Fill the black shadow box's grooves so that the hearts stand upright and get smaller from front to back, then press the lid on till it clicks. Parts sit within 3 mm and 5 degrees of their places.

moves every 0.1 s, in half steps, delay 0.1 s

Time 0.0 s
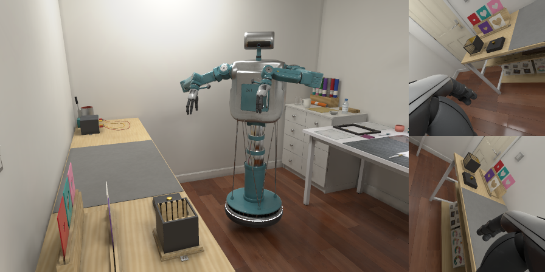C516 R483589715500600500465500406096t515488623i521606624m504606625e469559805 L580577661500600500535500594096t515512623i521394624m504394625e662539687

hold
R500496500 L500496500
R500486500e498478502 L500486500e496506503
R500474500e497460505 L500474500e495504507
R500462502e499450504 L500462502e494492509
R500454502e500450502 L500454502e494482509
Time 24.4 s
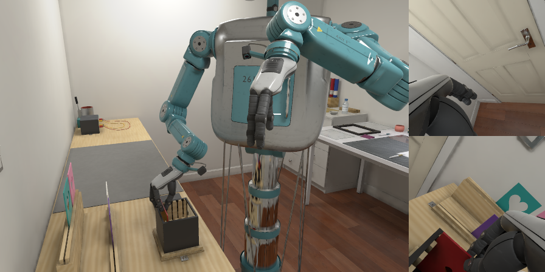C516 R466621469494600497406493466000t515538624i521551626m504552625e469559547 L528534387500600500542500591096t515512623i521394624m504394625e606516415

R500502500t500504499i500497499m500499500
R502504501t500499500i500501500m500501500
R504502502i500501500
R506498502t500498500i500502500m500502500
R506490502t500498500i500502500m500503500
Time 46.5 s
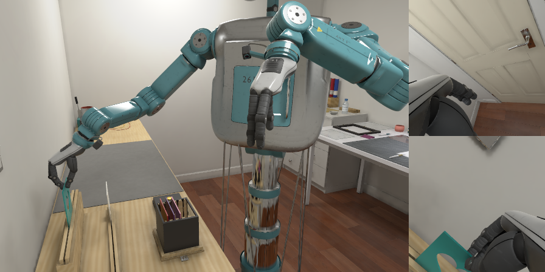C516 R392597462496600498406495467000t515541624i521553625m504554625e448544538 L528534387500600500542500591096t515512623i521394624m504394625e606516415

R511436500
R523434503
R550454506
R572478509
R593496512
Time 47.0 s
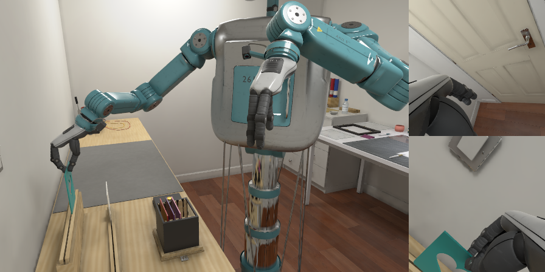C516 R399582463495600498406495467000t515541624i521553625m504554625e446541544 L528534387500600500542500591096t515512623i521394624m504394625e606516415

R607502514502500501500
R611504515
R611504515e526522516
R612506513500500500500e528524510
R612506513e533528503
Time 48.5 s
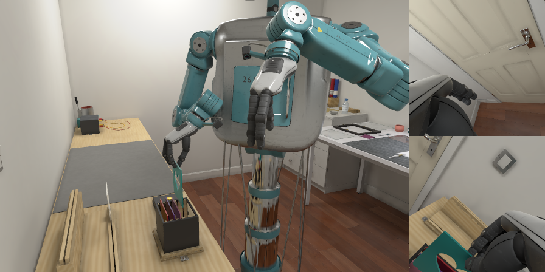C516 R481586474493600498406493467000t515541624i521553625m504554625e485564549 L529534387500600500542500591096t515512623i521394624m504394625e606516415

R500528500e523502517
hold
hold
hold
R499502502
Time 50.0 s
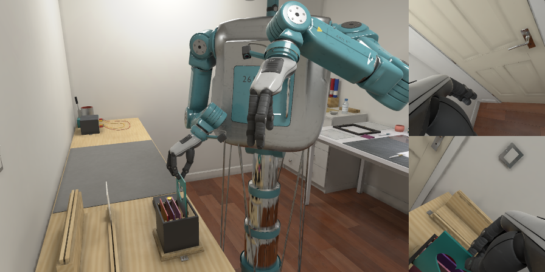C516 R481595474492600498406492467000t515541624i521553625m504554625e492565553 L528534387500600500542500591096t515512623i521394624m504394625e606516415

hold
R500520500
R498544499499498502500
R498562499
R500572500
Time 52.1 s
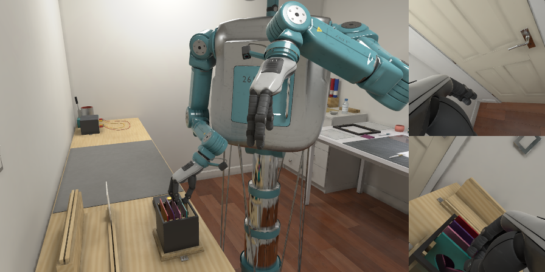C516 R482616474491600498406491466005t515537623i521557625m504558625e493564556 L528534387500600500542500591096t515512623i521394624m504394625e606516415

R468466519
R448480530t500498501m500501501
R427492543501498498500e444474544
R413502550i500501500e434464552
R407506554501500498500e438456554
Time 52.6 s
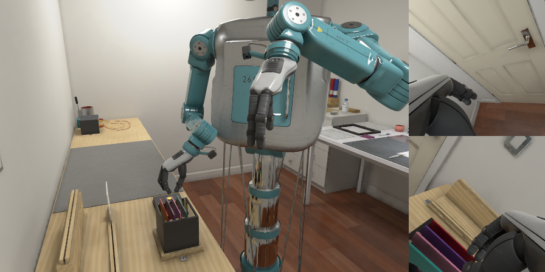C516 R469610482492600498406492466012t515533625i521560625m504561625e482559566 L529534387500600500542500591096t515512623i521394624m504394625e606516415

R407506554e443452552
R407506554e445448548
R406506556501502498500e446446544
R406506556e450444540
R407506554499500497500e453442534
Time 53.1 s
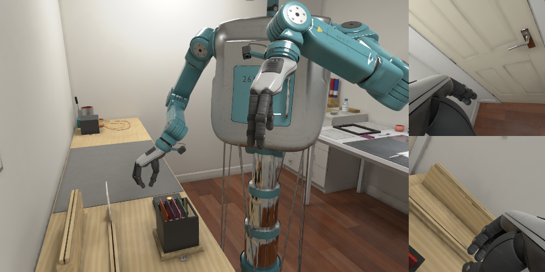C516 R444612497494600499406494466013t515533625i521560625m504561625e467545578 L528535387500600500542500591096t515512623i521394624m504394625e606516415

R407506549e457444525
R403508543e460452513
R402510525e460466496
R407510508501500498500
R422506495
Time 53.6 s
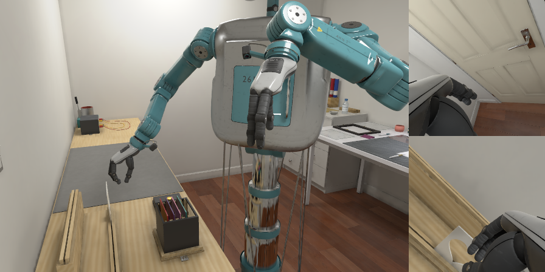C516 R418614507495600498406495466013t515533625i521560625m504561625e456533580 L529534387500600500542500591096t515512623i521394624m504394625e606516415

R444506489
R473504493
R492500499
hold
hold
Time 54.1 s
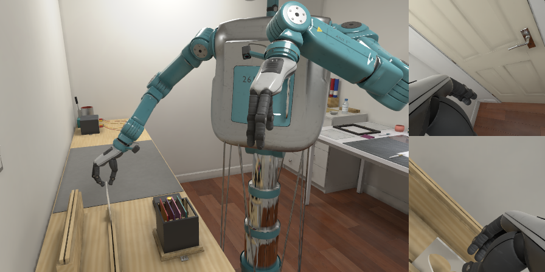C516 R408615506496600499406496466013t515533625i521560625m504561625e453533577 L529534387500600500542500591096t515512623i521394624m504394625e606516415

R499516497499504502500t500504500i500499501m500497500
R500532496t500506500i500496501m500495500
R499530497t500506500i500496500m500495500
R498518499t500506500i500493500m500494500
R500510500500502500500t500506500i500493500m500494500
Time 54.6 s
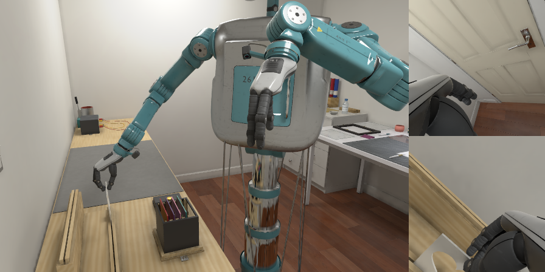C516 R408621506495600498406495468002t515539625i521556626m504556626e455538574 L528534387500600500542500591096t515512623i521394624m504394625e606516415

Rt500502500m500499500
Rt501507497i499497498m500498498
Rt502513495i499495496m500497497
Rt502518493i499492495m500495497
Rt502516494
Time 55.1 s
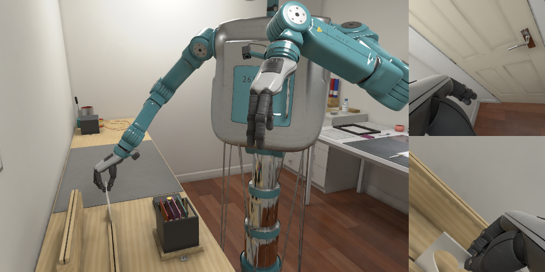C516 R408621506495600498405495468000t515541624i521554625m504555625e456539574 L528534387500600500542500591096t515512623i521394624m504394625e606516415

hold
Rt502514495m501494498
R500494500
R500474500
R500450500
R506426496e472448520
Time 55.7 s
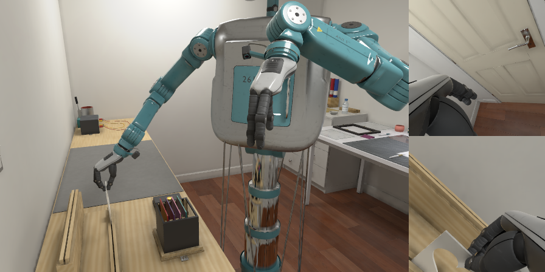C516 R408619506495600498405495468000t515541624i521554625m504555626e455537575 L528534387500600500542500591096t515512623i521394624m504394625e606516415

R517410490
R538412477500498500500
R559424464
R574436454502498501500e492504488
R581446448502498501500e494520473
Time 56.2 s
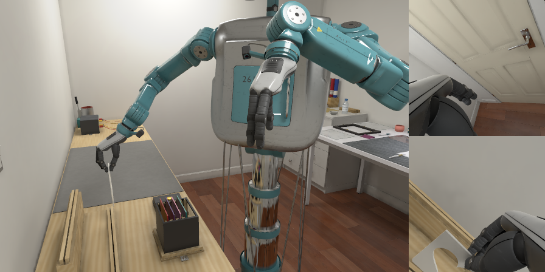C516 R417596500495600498406494468000t515541624i521554625m504555626e449527578 L528534387500600500542500591096t515512623i521394624m504394625e606516415

R584452447500496500500e500534465
R588456448500496500500e507548457
R594464453e516558452
R598472459500498500500
R604484466500496500500m500494497
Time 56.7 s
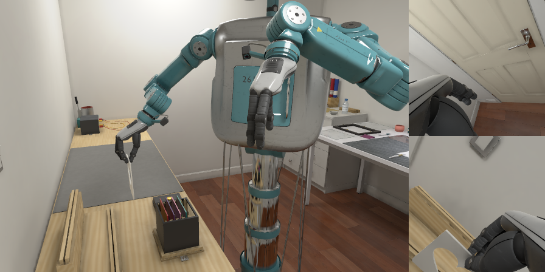C516 R441584486493600498407493465000t515541624i521554625m504555626e453541567 L528534387500600500542500591096t515512623i521394624m504394625e606516415

R608494472500496500500
R610500478500496500500
R609500479e556558446
R605502480500498500500e570556448
R598502479500498500500e595556460
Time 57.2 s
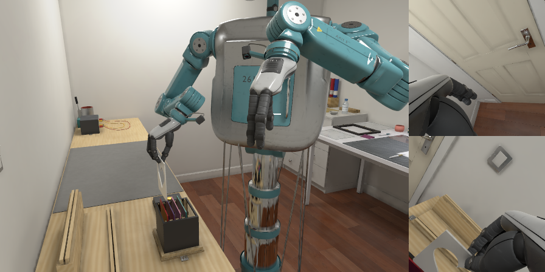C516 R470583479493600498408492462000t515541624i521554625m504554626e468557552 L528534387500600500542500591096t515512623i521394624m504394625e606516415

R581508483e595544478
R558518488e577526494
R527532494e553512514
R505542498e536504527
R498530499e518502519
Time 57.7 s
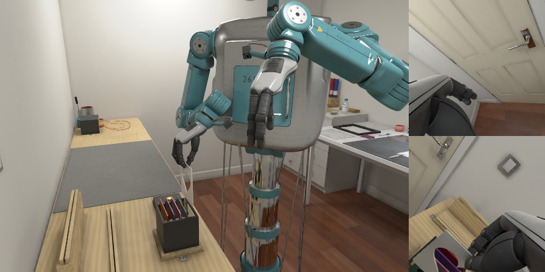C516 R486588476493600498408493462000t515541624i521554625m504554626e487564552 L529534387500600500542500591096t515512623i521394624m504394625e606516415

Re506500507
hold
hold
hold
R498504499502502501500
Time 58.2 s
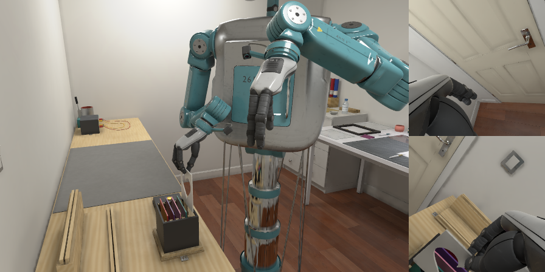C516 R486590476493600498408493462000t515541624i521554625m504554626e488564553 L528534387500600500542500591096t515512623i521394624m504394625e606516415

R500510500504504502500e515504496
R501512498506504502500e519504495
R500510500504504502500i499492497m500493496e519504497
R500510500e516502503
R500512500e518502508
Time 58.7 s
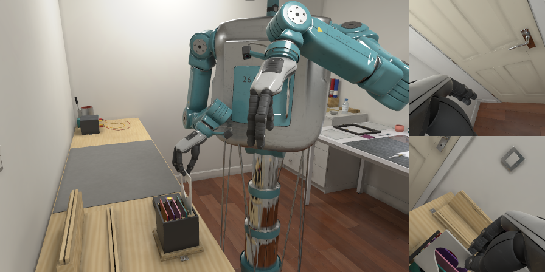C516 R486593476492600501407493464000t515541624i521555625m504554625e492565552 L529535387500600500542500591096t515512623i521394624m504394625e606516415

R500512500e518500510
R500510500e514500508
R500500500
hold
hold
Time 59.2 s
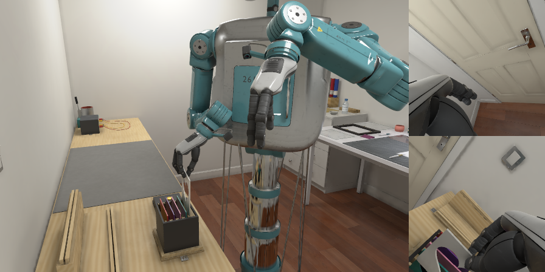C516 R485594476492600501407493464000t515541624i521555625m503553625e495565553 L528534387500600500542500591096t515512623i521394624m504394625e606516415

hold
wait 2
R500500500
R502492501t500514495m501495498
R502486501
R500490500e509502499
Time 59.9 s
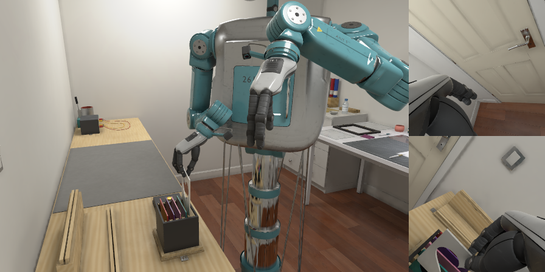C516 R486593476492600501407493464000t515541624i521555625m504554625e495565553 L528534387500600500542500591096t515512623i521394624m504394625e606516415

hold
hold
hold
R500500500501498498500
R502500501500494496500e504498511
R502504501497492497500
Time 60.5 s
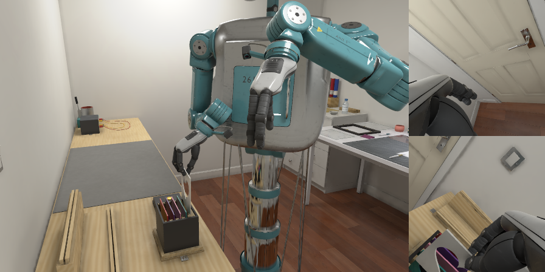C516 R486592476492600501407493464000t515541624i521555625m504554625e496565553 L528534387500600500542500591096t515512623i521394624m504394625e606516415

R502508501
R500510500
R498512499
R498510499
hold
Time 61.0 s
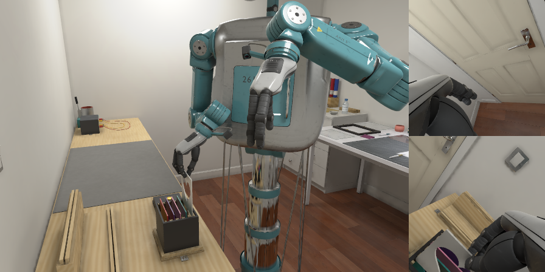C516 R486594476494600500408494461000t515541624i521555625m504554625e496565556 L528534387500600500542500591096t515512623i521394624m504394625e606516415

hold
hold
R500520500
R502544501
R502562501
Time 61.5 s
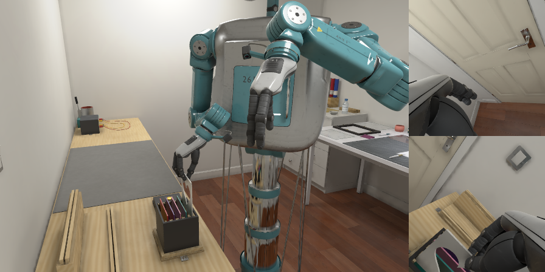C516 R486599476494600500408494461000t515541624i521555625m504554625e496565557 L528534387500600500542500591096t515512623i521394624m504394625e606516415

R500570500
R500572500501500498500
R500566500
R500552500
R502534501
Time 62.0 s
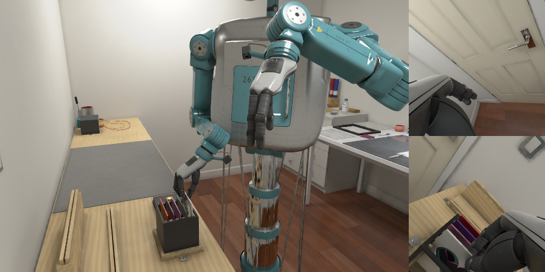C516 R486617476494600500408495461000t515541624i521555625m504554625e497564558 L528534387500600500542500591096t515512623i521394624m504394625e606516415

R502516501
hold
R500500500
hold
Rt500511496i500494498m500495498
R500502500t500504499i500498499m500498499
R502504501t500499500i500501500m500501500
R504504502t500499500i500501500
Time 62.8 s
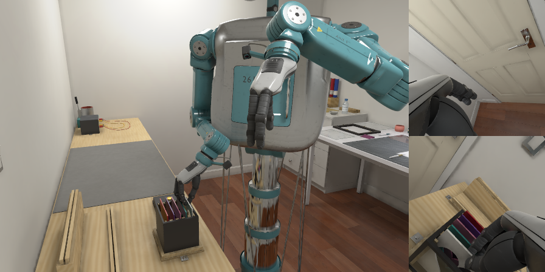C516 R486619476494600500408495461000t515541625i521555625m504554625e497564558 L528534387500600500542500591096t515512623i521394624m504394625e606516415

R506498502t500498500i500502500m500502500
R506490502t500498500i500502500m500503500
R504482500t500493500i500505500m500505500
R503474499i500505499m500505499e494500499
R500474500
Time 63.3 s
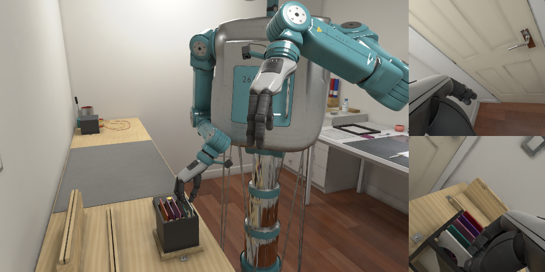C516 R487617476494600500408495461009t515536625i521560626m504559626e497564558 L528534387500600500542500591096t515512623i521394624m504394625e606516415

R497484501i500501500m500501500
Ri500498500
Rm500499500
Ri500498500
R499498502t500497500i500502500m500502500
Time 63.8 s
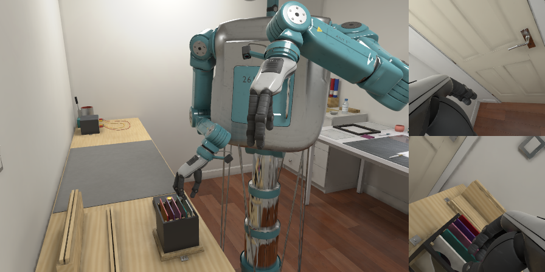C516 R487614476494600500408495461013t515533625i521561625m504561625e497564558 L528534387500600500542500591096t515512623i521394624m504394625e606516415

R492494518t500491500i500509500m500508500
R481490540t501487500i500513500m500513500
R470492565500502500500
R464496583499504497500
R461506590499504497500t500498500
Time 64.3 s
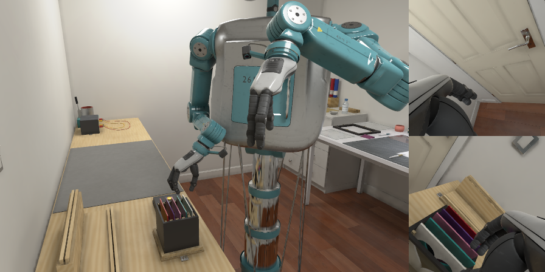C516 R481612489495600500408496462038t515520625i521573625m504574625e492559571 L528534387500600500542500591096t515512623i521394624m504394625e606516415

R459518591501506498500e460446577
R459532589501506498500
R461544586499506497500
R462552584500506496500
R463556582502506496500
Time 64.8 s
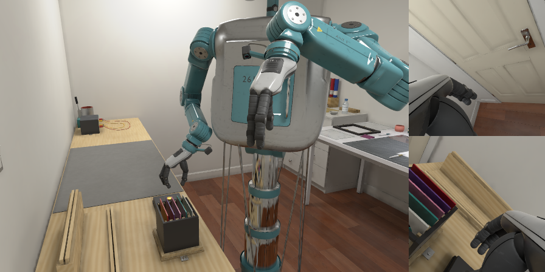C516 R471622513498600500406498467039t515520625i521574625m504574625e484545588 L528534387500600500542500591096t515512623i521394624m504394625e606516415

R466560575501506498500e485472524
R472560564e490484513
R481554544500502500500
R489546526
R496526509
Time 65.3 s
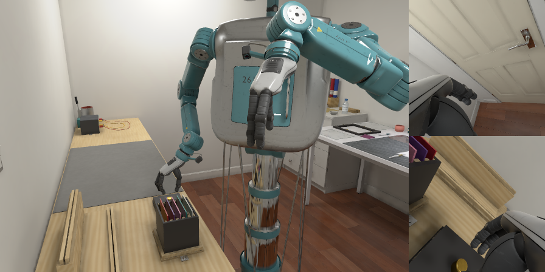C516 R464636528499600500405499470039t515520625i521574625m504574625e483542591 L528534387500600500542500591096t515512623i521394624m504394625e606516415

R501508503
hold
R500500500
R498502499t500504500i500498500m500497500
R497512497501498498500t500506500i500496500m500495500
R496522494499498497500t500506500i500496500
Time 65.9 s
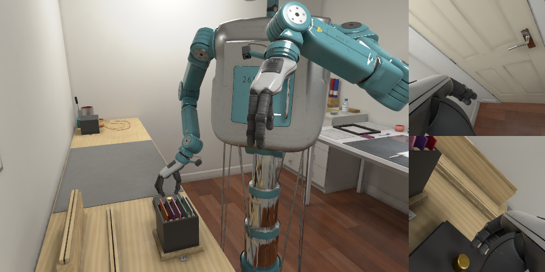C516 R464639528500600500405500469034t515523625i521572625m504572625e483542590 L528534387500600500542500591096t515512623i521394624m504394625e606516415

R495528496t500505500i500496500m500495500
R498528499t500505500i500496500m500495500
R500522500t500505500i500496500m500495500
R500514500t500505500i500496500m500495500
Rt499500500i500496500m500495500
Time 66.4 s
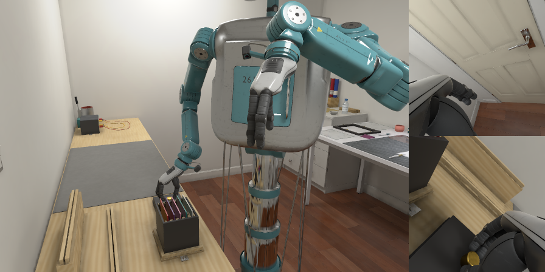C516 R464645527500600500405500469021t516529625i521566625m504565625e484546588 L529534387500600500542500591096t515512623i521394624m504394625e606516415

R500502500i500496500m500495500
Ri500495500m500498500
Rt500506499i500499500
Rt501513497i500497499m501499499
Rt502517495i500494497m501497498
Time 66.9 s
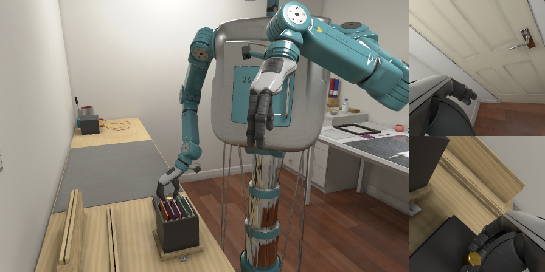C516 R464645527500600500405500469018t515530625i521563626m504562625e485546587 L528534387500600500542500591096t515512623i521394624m504394625e606516415

Rt501512496i500495498
R498500499t501511497i499493498m500495498
hold
hold
R500478500
R500452500e479472519
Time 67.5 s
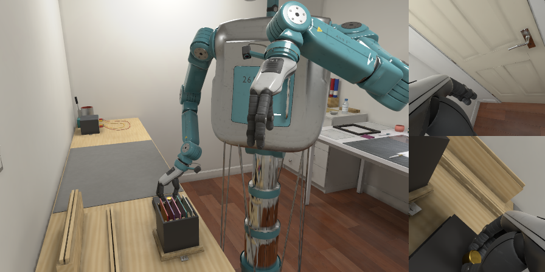C516 R464643527500600500405500469016t516531624i521564625m504562625e484545588 L528534387500600500542500591096t515512623i521394624m504394625e606516415

R500428500500498500500
R502412496t501512497i500492498
R504404485t501514496i500491497m500495498
R507406468t501515495i500490497m500494498e476474511
R510412452t501516495e481496494
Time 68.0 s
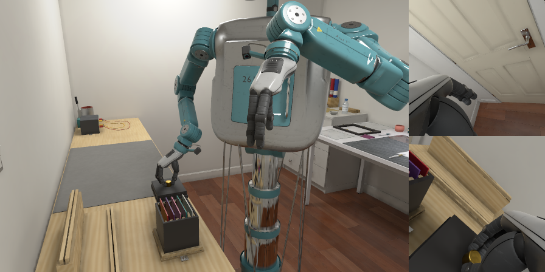C516 R464620524501600499405500468016t515532624i521563625m504562625e477535594 L529534387500600500542500591096t515512623i521394624m504394625e606516415

R514422436e491518481
R518438423e503544462
R523456412e513566445
R523478405
R523492401500498500500
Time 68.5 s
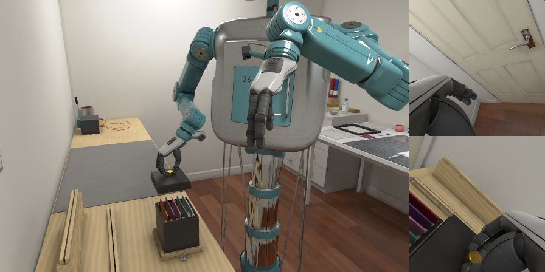C516 R469606503500600500405500468015t515532624i522563625m503562625e479548583 L528534387500600500542500591096t515512623i521394624m504394625e606516415

R524500399
R524502399
R522502407e522546409
R520502419e515532419
R515512441
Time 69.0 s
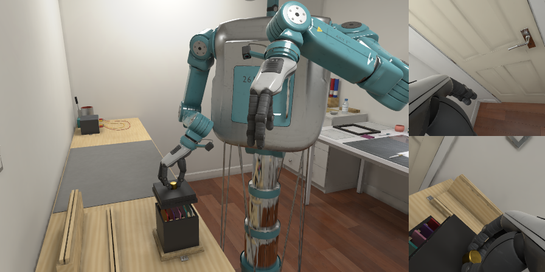C516 R475607477500600500406500467015t515532624i522563625m503562625e486562558 L528534387500600500542500591096t515512623i521394624m504394625e606516415

R510522463498500499500
R504518485
R502506496
hold
hold
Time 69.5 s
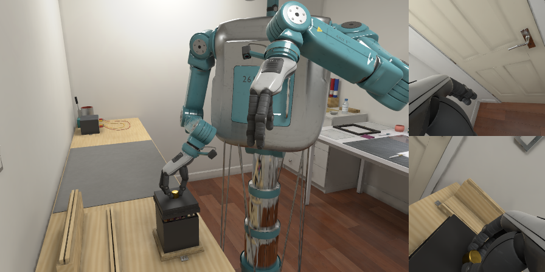C516 R477610472501600499406500467015t515532624i522563625m503562625e487564554 L528534387500600500542500591096t515512623i521394624m504394625e606516415

R500504500499502502500
R498508499
R498510495505502498500
R494508489511502494500
R495508491509500495500
R499510497
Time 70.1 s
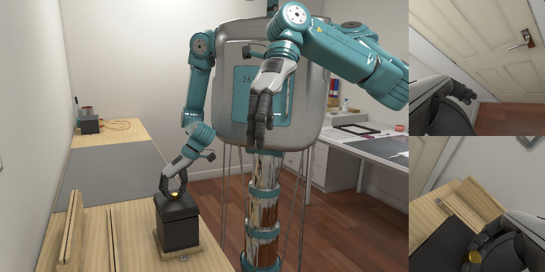C516 R476612471502600504405503469015t515532624i522563625m503562625e488565550 L528534387500600500542500591096t515512623i521394624m504394625e606516415

R501508503
R504502506
R504500506
R502500505
R502502505497500501500
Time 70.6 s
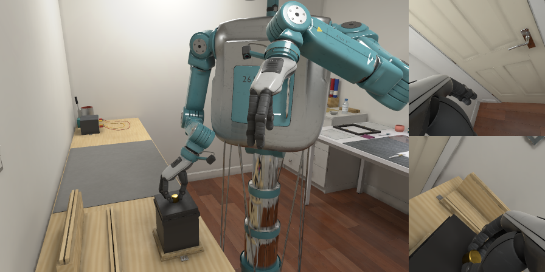C516 R477613472503600504405504469015t515532624i522563625m503562625e488565551 L528534387500600500542500591096t515512623i521394624m504394625e606516415

R502504505494500504500
R503504503494500504500
R501506503494500504500
R500510500
R500512500
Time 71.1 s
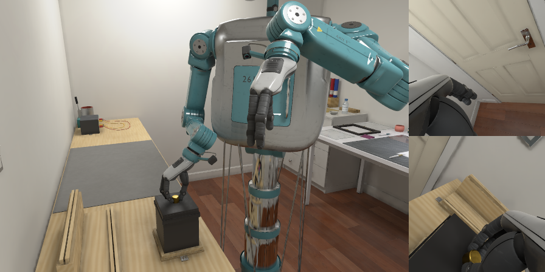C516 R477615472500600499405500468015t516532624i522563625m503561625e489564554 L528534387500600500542500591096t515512623i521394624m504394625e606516415

R500512500
R499516502
R499520502
R499522502
hold
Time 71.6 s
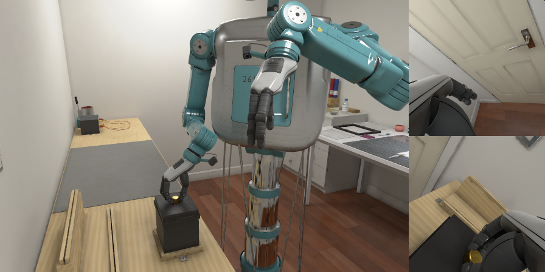C516 R477615472500600498405499468015t515532624i522563625m503561625e489564554 L529534387500600500542500591096t515512623i521394624m504394625e606516415

hold
R499512502t501512497i499493498m501496499
R499504502t500504499i500498499m500499499
R499500502t500499500i500501500m500501500
R499496502t500499500i500501500m500501500
R499480502t500498500i500502500m500502500e492498499
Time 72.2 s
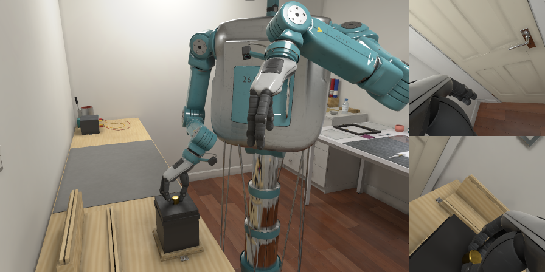C516 R477615472500600499405500468017t515531624i522564625m503562625e489564554 L528535387500600500542500591096t515512623i521394624m504394625e606516415

R497460501t500498500i500502500m500503500e487498499
R488440502t500494500i500505500m500506500
R478428506t500489500i500511500m500511500
R458428512t500485500i499515500m500515500
R441436516t500482500i499518500m501518500
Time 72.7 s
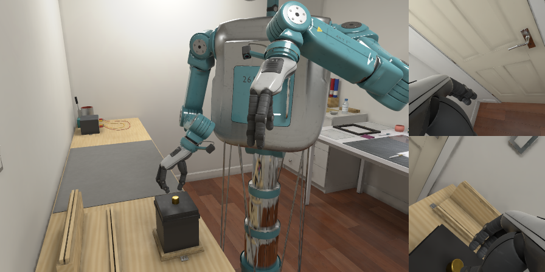C516 R473601473500600499405499468034t515523625i522573625m503571625e484563554 L529534387500600500542500591096t515512623i521394624m504394625e606516415

R436444518t500483500i499516500m501517500
R437452519i500510500e453482513
R448462515m500506500
R461472509
R481486505t500499500
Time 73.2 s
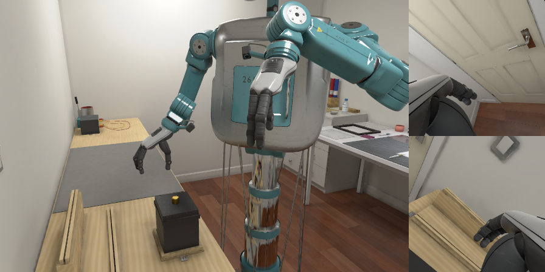C516 R459589478500600499405500468071t515504625i521590625m504590625e475560557 L528534387500600500542500591096t515512623i521394624m504394625e606516415

R493496501
hold
R500500500
hold
hold
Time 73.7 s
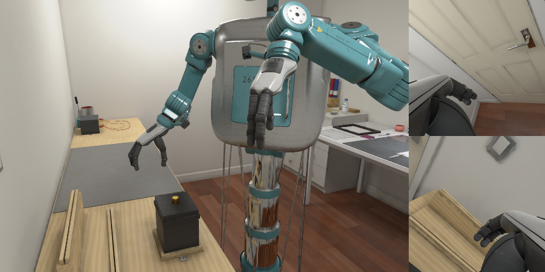C516 R456587478500600500405500468072t515503625i521591625m504590625e474559557 L528534387500600500542500591096t515512623i521394624m504394625e606516415

hold
hold
hold
hold
